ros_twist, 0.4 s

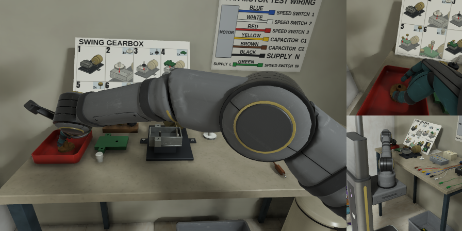R 441 565 882, 15 60 -79, 97 -24 0, 16, tips 13 19 104, 13 59 105, 5 36 62. Base. Camera -33 319 1179, 90 -8 -42, -7 -100 4

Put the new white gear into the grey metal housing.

twist: {linear: {x: -0.002, y: -0.034, z: 0.071}, angular: {x: -0.01, y: 0.02, z: 0.02}}
gripper: {position: 0.015}
thumb: {thumb_x: 0.000, thumb_y: 0.000, thumb_z: 0.000}
index: {index_x: 0.000, index_y: 0.000, index_z: 0.000}
middle: {middle_x: 0.000, middle_y: 0.000, middle_z: 0.000}
cmd_vel: {linear: {x: 0.000, y: 0.000}, angular: {z: 0.000}}
